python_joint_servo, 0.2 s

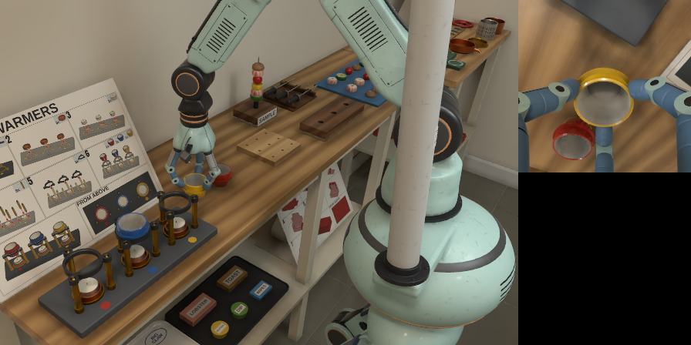R joints -19 29 112 -4 32 23, 419 149 66, 0 0 -100, 100 -1 0, 49, tips 0 -34 146, 28 16 146, -28 16 146. Torso joints 284. Base. Camera -229 873 737, 45 -70 -55, -81 -58 6
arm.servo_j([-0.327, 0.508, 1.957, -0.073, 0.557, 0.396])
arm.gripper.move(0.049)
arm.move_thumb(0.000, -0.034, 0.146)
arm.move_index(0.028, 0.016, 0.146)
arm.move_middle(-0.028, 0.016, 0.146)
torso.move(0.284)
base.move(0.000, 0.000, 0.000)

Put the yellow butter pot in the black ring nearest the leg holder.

arm.servo_j([-0.358, 0.417, 1.944, -0.060, 0.670, 0.421])
arm.gripper.move(0.034)
arm.move_thumb(0.000, -0.022, 0.142)
arm.move_index(0.013, 0.008, 0.140)
arm.move_middle(-0.012, 0.007, 0.140)
